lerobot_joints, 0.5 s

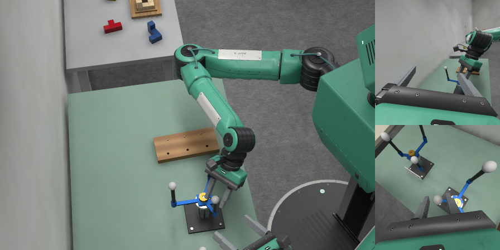R joints 88 39 -81 125 -116 82 63, 548 -81 973, 49 21 -84, 38 -92 -1, 42. L joints 43 8 0 108 84 -85 127, 604 94 1138, 24 -97 -7, -88 -18 -43, 110. Torso joints 553. Camera 1011 638 2488, -28 -53 -80, -87 50 -3
{"right_j1.pos": 87.6, "right_j2.pos": 39.4, "right_j3.pos": -81.0, "right_j4.pos": 124.8, "right_j5.pos": -116.1, "right_j6.pos": 81.9, "right_j7.pos": 63.1, "right_grip.pos": 39, "left_j1.pos": 43.4, "left_j2.pos": 8.1, "left_j3.pos": 0.4, "left_j4.pos": 108.2, "left_j5.pos": 83.9, "left_j6.pos": -85.0, "left_j7.pos": 127.1, "left_grip.pos": 100, "t1.pos": 553.4}

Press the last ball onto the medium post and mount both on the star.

{"right_j1.pos": 95.4, "right_j2.pos": 37.8, "right_j3.pos": -76.1, "right_j4.pos": 120.0, "right_j5.pos": -105.7, "right_j6.pos": 86.0, "right_j7.pos": 59.3, "right_grip.pos": 64, "left_j1.pos": 43.8, "left_j2.pos": 8.2, "left_j3.pos": 0.4, "left_j4.pos": 108.1, "left_j5.pos": 83.8, "left_j6.pos": -85.0, "left_j7.pos": 127.4, "left_grip.pos": 100, "t1.pos": 550.2}
